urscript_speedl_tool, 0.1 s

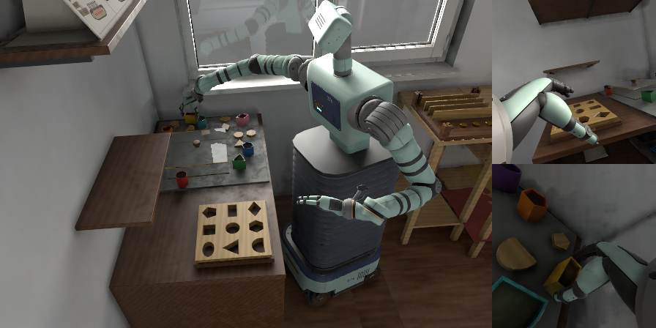R -353 944 1604, 0 100 0, -98 0 19, 68, tips 13 -1 104, 20 80 105, 5 80 105. L 172 843 815, -53 62 58, 83 53 20, 81, tips 13 10 103, 18 -89 104, 3 -90 105. Base. Camera 1005, -4 63 78, 100 6 0

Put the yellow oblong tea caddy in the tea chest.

speedl(in_tool([0.000, 0.002, 0.004, 0.00, 0.00, 0.00]), a=5) # right
rq_move(111) # right
set_thumb([0.001, 0.034, 0.001]) # right
set_index([0.000, -0.033, 0.000]) # right
set_middle([0.000, -0.036, 0.000]) # right
speedl(in_tool([0.000, 0.000, 0.000, 0.00, 0.00, 0.00]), a=5) # left
rq_move(0) # left
set_thumb([0.000, 0.000, 0.000]) # left
set_index([0.000, 0.000, 0.000]) # left
set_middle([0.000, 0.000, 0.000]) # left
set_base([0.000, 0.000, 0.00])
